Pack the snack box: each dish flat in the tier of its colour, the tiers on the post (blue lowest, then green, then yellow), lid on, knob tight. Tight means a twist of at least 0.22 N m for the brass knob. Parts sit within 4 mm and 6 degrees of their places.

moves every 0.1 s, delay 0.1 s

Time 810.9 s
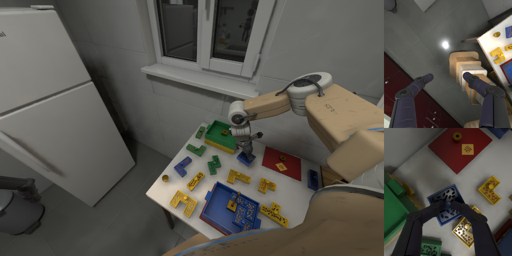C543 R568643350540591512524503403008t500487645i500512646e579545330 L404577273500600500590500543059t500538646i500462646e378502227 E474543

R463490458498495498500e455488506
R462492458496492498500e450490503
R464494457494488498500e450491500
R463495457493486499500e451494496
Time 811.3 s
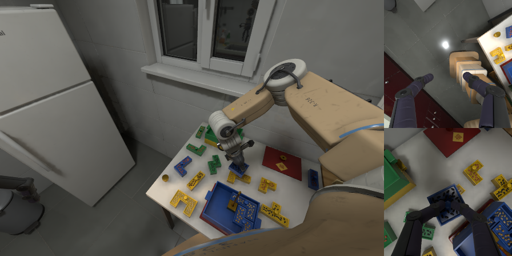C543 R553639334541590514532500405008t500487645i500512646e562539333 L404577273500600500590500543059t500538646i500462646e378502227 E474543

R464497456494486499500e448495492
R466499455496488500500e449500488
R472503456500493502500e452504485
R479508461504497504500e454507481
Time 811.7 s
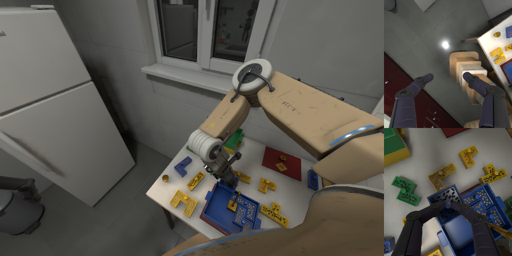C543 R538639316539591516550494413008t500487645i500512646e540537330 L404577273500600500590500543059t500538646i500462646e378502227 E474543

R488513473504499504500
R495515487502501503500
R499510496 L502499500
hold
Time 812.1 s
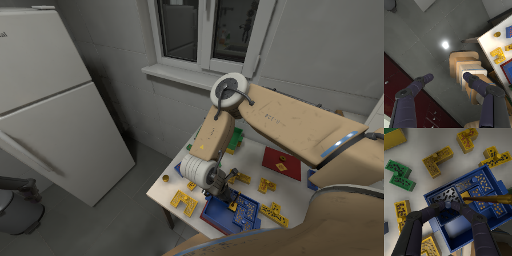C543 R533645306535591521550500414008t500487645i500512646e526543324 L404578273500600500590500543059t500538646i500462646e378502228 E474543

hold
hold
hold
hold
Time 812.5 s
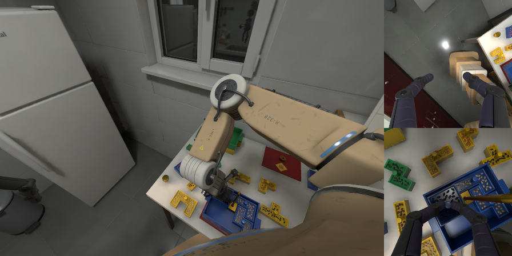C543 R533646306535592520550500414008t500487645i500512646e526544324 L404578273500600500590500543059t500538646i500462646e378502227 E474543

R502499500
R503500501
hold
hold
hold
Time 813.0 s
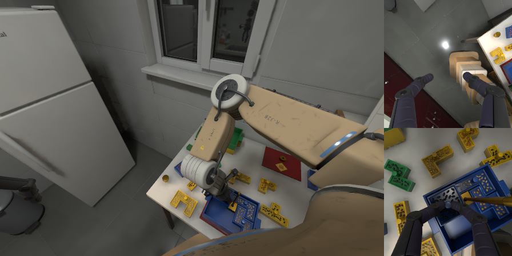C543 R533646307535592520550500414008t500487645i500512646e526544324 L404578273500600500590500543059t500538646i500462646e378502227 E474543

R500501502
R499503504500499500500
R500506504
R501508501
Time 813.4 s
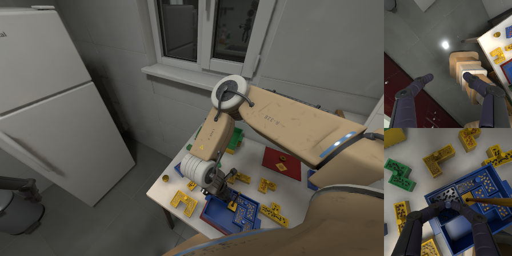C543 R532647308535592521551500414008t500487645i500512646e526545324 L404578273500600500590500543059t500538646i500462646e378502227 E474543

R501511500
R500512499
R501511499
R501508500
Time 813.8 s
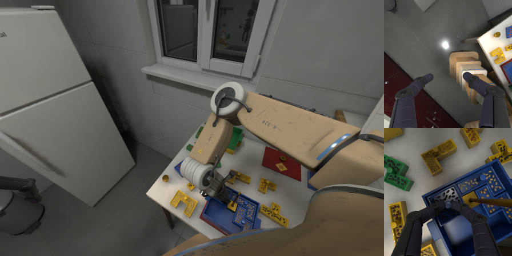C543 R532652308535592520551500414008t500487645i500512646e526549324 L404578273500600500590500543059t500538646i500462646e378502227 E474543

hold
R501500500
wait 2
Rt500507497i500489496
Rt500499500i500499500
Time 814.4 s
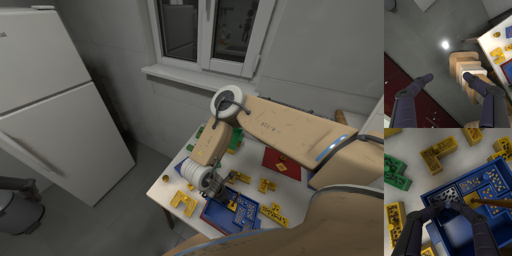C543 R532654309535592521551500414008t500487645i500512646e527551323 L404578273500600500590500543059t500538646i500462646e378502227 E474543

Rt500498500i500502500
Rt500496500i500504500
hold
hold
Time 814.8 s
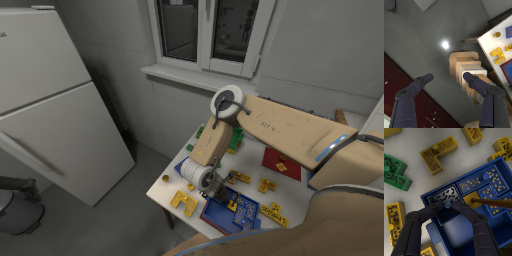C543 R532654309535592521551500414014t500484646i500515646e527551323 L404578273500600500590500543059t500538646i500462646e378502227 E474543

Rt500499500i500502500
Rt500499500i500502500
R501495500t500499500
R499486502501500501500t500499500
R491481508502498501500
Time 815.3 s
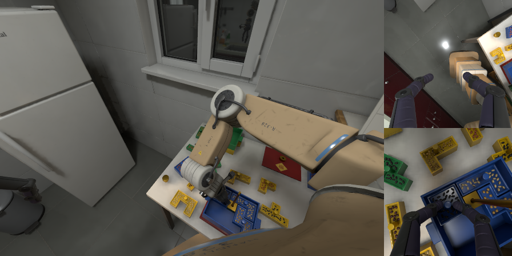C543 R532653309534592521551500414019t500482646i500518646e527550323 L404578273500600500590500543059t500538646i500462646e378502227 E474543

R478480518503494501500
R467486528503489501500
R461494534501485500500e489487494
R458501537500482500500e489493493
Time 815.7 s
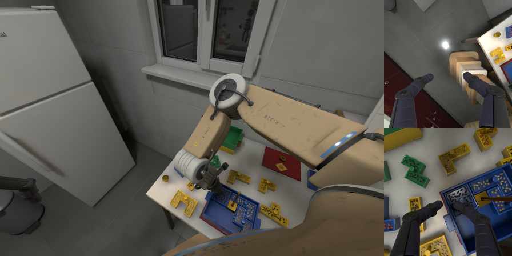C543 R521646319530591528561504421020t500481646i500518646e523542322 L404578273500600500590500543059t500538646i500462646e378502227 E474543

R459504536499479500500e494505496
R459505537499478499500e497512497
R459506537498477498500e496520496
R460507536499478498500e496521494
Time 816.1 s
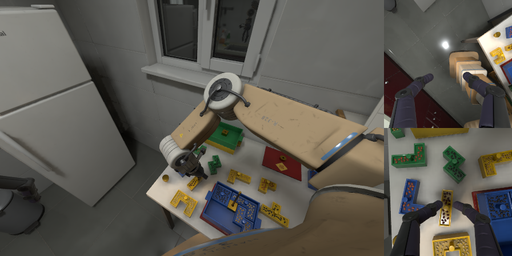C543 R503648335523591533581501442020t500481646i500518646e520546320 L404578273500600500590500543059t500538646i500462646e379502227 E474543

R463507534500479499500e496523493
R470506528501482501500e496520494
R479505521501487502500e500514496
R488503513501492503500e502510499
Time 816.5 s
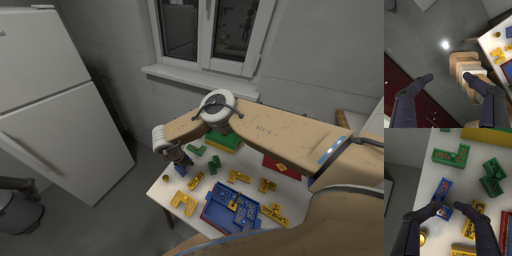C543 R489651347516591537593498464020t500481646i500518646e519552318 L404577273500600500590500543059t500538646i500462646e379502227 E474543

R496501505
R501499500501499501500
R502499499
hold
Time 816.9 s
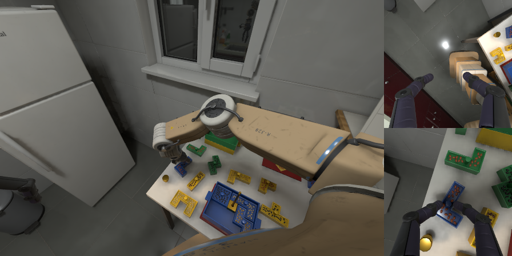C543 R485652351511591539596500471020t500481646i500518646e519554318 L404578273500600500590500543059t500538646i500462646e379502227 E474543

hold
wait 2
R502499498
hold
hold
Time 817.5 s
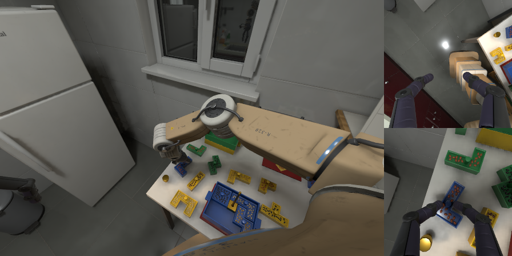C543 R486652351511591539596501471020t500481646i500518646e519554318 L404578273500600500590500543059t500538646i500462646e379502227 E474543

hold
R503506499
R503514499
R502517499e498520493
R502513499500500500500e499518494
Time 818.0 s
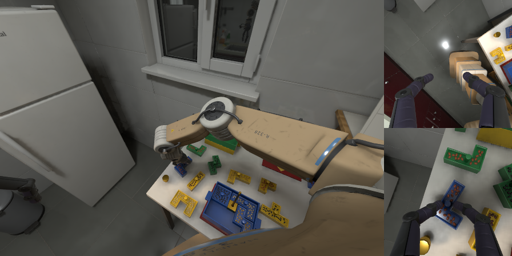C543 R486655351511591539596500471020t500481646i500518646e519557317 L404578273500600500590500543059t500538646i500462646e379502227 E474543

R502508499
hold
hold
Rt500504500i500496500
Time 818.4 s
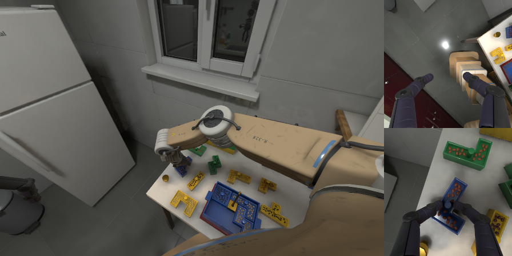C543 R486659351512591539596500471020t500481646i500518646e519561315 L404577273500600500590500543059t500538646i500462646e379502227 E474543

hold
Rt500504500i500495500
Rt500504500i500495500
Rt500504500i500495500
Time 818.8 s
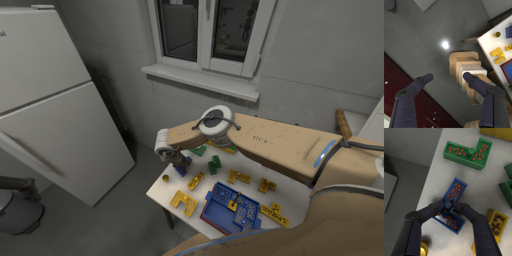C543 R486659351511591539596500471012t500485646i500514647e519561315 L404577273500600500590500543059t500538646i500462646e379502227 E474543

Rt500502499i500497499
Rt500507497i500489495
Rt500512494i500481491
Rt500510496i500485494
Rt500505498i500492497
hold
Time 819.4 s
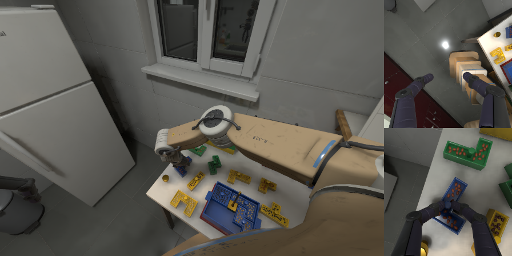C543 R486659351511591539596500471010t500486645i500513646e519561315 L404577273500600500590500543059t500538646i500462646e379502227 E474543

hold
R502490499
R503481498500501500500
R508471493499505501500
R513465486498510501500
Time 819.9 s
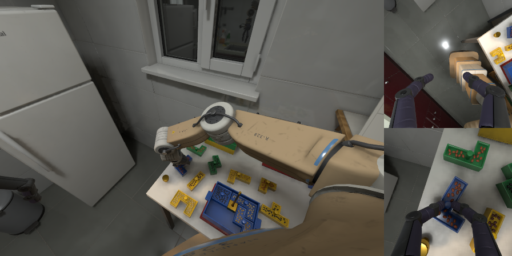C543 R486655350512591539595500470010t500486645i500513646e521556318 L404577273500600500590500543059t500538646i500462646e379502227 E474543

R521466477497517502500t500507497i500489495e512477513
R528473467496525503500t500509496i500487494e511476511
R531481462495531503500t500510496i500485494e506477507
R533486459495536502500t500512495i500483492e505481505
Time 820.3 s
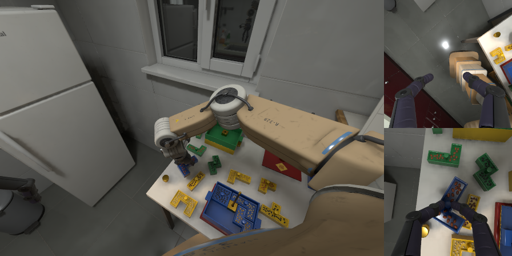C543 R493643341516593532586503450009t500486645i500512646e525548323 L404577273500600500590500543059t500538646i500462646e379502227 E474543

R532490459495539501500t500513494i500481491e502480503
R531493457495542499500i500480490e500481501
R531494457496543497500t500513494e498483499 Le501500503
R532496456498542495500e501489500
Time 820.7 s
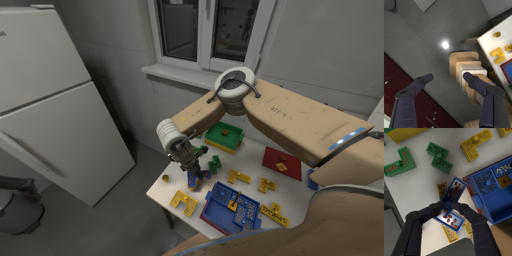C543 R508639321528595512540500408009t500487645i500512646e527538325 L404577273500600500590500543059t500538646i500462646e379502227 E474543

R533498457499536493500e504501503
R535501458500527493500e507511504 Le501500502
R534507463501513494500e503517502
R531512470501501496500e499517499
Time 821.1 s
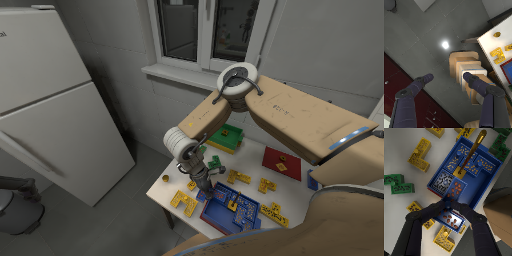C543 R522639303538593497495499400009t500487645i500512646e529541326 L404578273500600500590500543059t500538646i500462646e379502227 E474543

R520514481501497497500
R511515489
R505510496
R502502499499499500500
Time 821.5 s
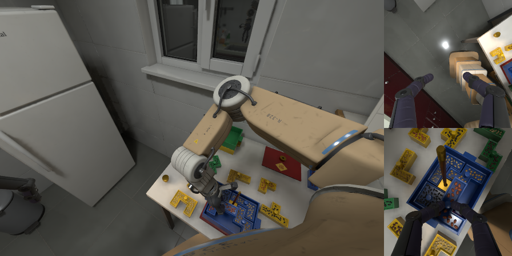C543 R529645296541591499497500400009t500487645i500512646e527546325 L404578273500600500590500543059t500538646i500462646e378502227 E474543

hold
hold
hold
hold
R500499500
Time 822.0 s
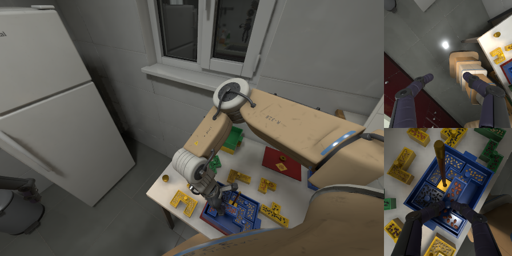C543 R529646296541591499498499400009t500487645i500512646e528547324 L404578273500600500590500543059t500538646i500462646e378502227 E474543

hold
hold
hold
R498501498502501504500
R496503496504501506500
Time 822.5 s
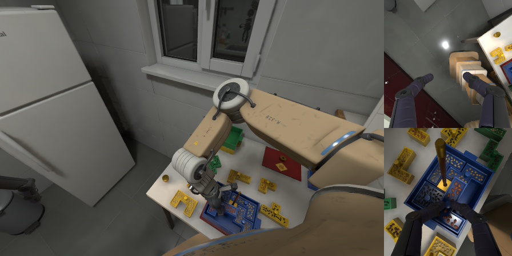C543 R529646296541591499498499400009t500487645i500512646e528547324 L404578273500600500590500543059t500538646i500462646e378502227 E474543

R497505497503501505500
R499507498
R501511499
R501513499
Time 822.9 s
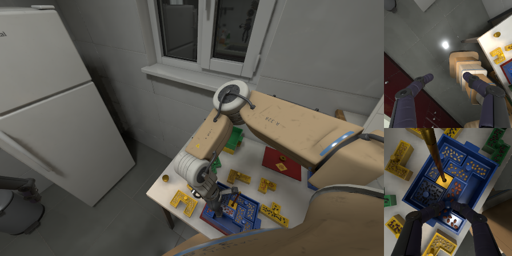C543 R527648295535594502497503400009t500487645i500512646e528549324 L404578273500600500590500543059t500538646i500462646e378502227 E474543

R500511499
R500507499
R500503499
hold
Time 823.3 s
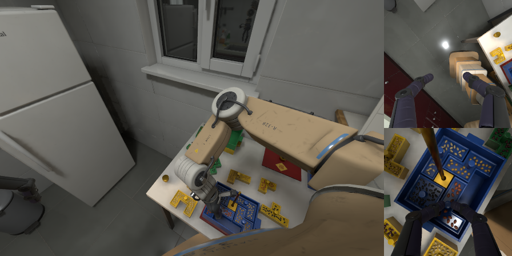C543 R527653295536593502497503400008t500487645i500512646e527553323 L404578273500600500590500543059t500538646i500462646e378502227 E474543

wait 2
Rt500507497i500490496
Rt500501500i500499500
Rt500498500i500502500
Rt500497500i500504500
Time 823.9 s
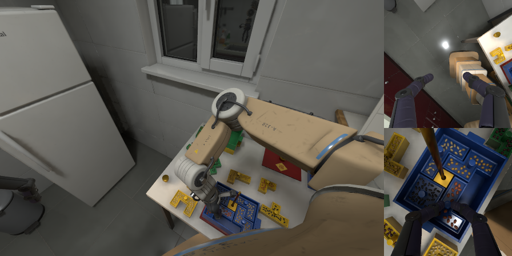C543 R527654295535594502497503400010t500486645i500512646e527553323 L404578273500600500590500543059t500538646i500462646e378502227 E474543

hold
hold
Ri500502500
Rt500499500i500502500
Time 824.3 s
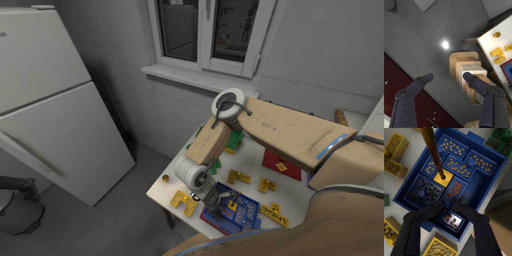C543 R527654295535594502497503400016t500483645i500516646e527553323 L404578273500600500590500543059t500538646i500462646e379502227 E474543

R502495501500501500500t500498500
R504487502501503500500i500502501
R510480509502510499500
R521477521503522497500
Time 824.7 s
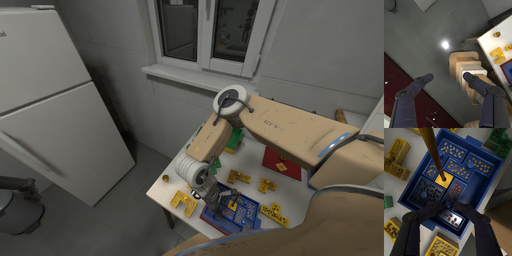C543 R528650296535594501493504400020t500481646i500518646e528551324 L404578273500600500590500543059t500538646i500462646e379502227 E474543

R532481529504530496500
R541488534506533494500
R546494531506526493500e541489510
R551497525505517493500
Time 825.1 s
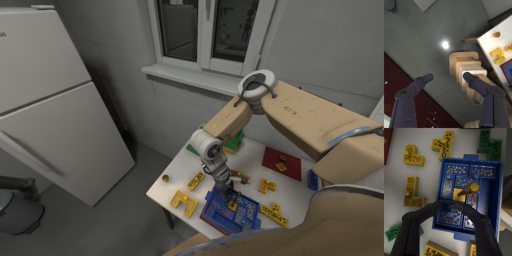C543 R541644308540591491454512412021t500481646i500519647e545544331 L404578273500600500590500543059t500538646i500462646e378502227 E474543

R553500519504507494500
R554502515503499495500
R555502512502495496500
R555502510501492496500
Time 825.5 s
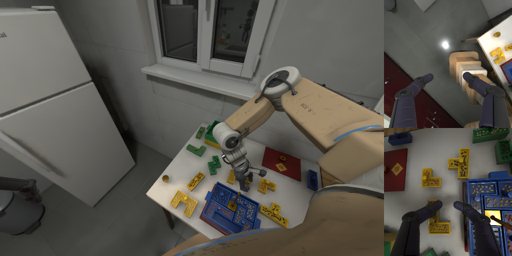C543 R567645317547588493449521417021t500481646i500519647e566543333 L404578273500600500590500543059t500538646i500462646e378502227 E474543

R556503508500490495500
R556504507500488495500e537508493
R555504506500487495500e540507491
R554503506499487495500e543509486
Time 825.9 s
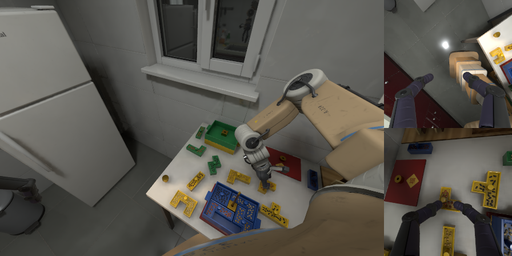C543 R591646321553585500465523409021t500481646i500519647e582544329 L404577273500600500590500543059t500538646i500462646e378502227 E474543

R554503506498486495500e549512479
R556504506498486494500e550513474
R556504506498486494500e547510470
R554504506497486494500e544507467
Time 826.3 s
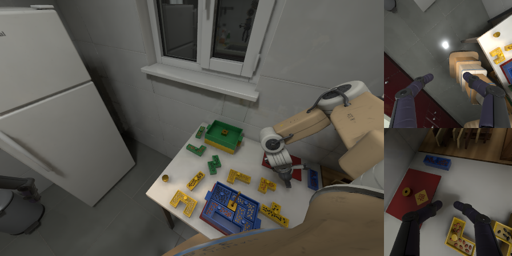C543 R612648323558581507483521404021t500481646i500519647e598548322 L404577273500600500590500543059t500538646i500462646e378502227 E474543

R555504506497486494500e539504465
R555504506496486494500e534501465
R553504507494486494500e527498470
R551503508491485494500e520498475
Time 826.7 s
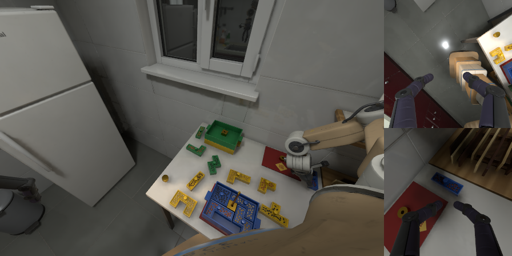C543 R636651326563576513504514401021t500481646i500519647e615550307 L404577273500600500590500543059t500538646i500462646e378502227 E474543

R543502508491487496500
R529501506493490498500
R517500504495493498500
R506499501
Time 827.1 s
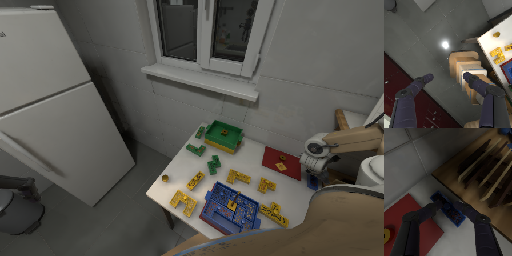C543 R652652329565574514520501402021t500481646i500519647e621549300 L403577274500600500590500543059t500538646i500462646e378502227 E474543

hold
hold
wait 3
R498498499
hold
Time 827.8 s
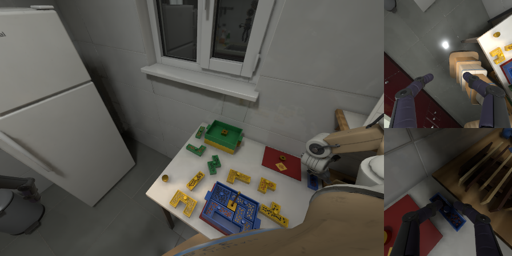C543 R653652329566574515522500402021t500481646i500519647e621549300 L403577274500600500590500543059t500538646i500462646e378502227 E474543

R498498499
hold
hold
R499507499
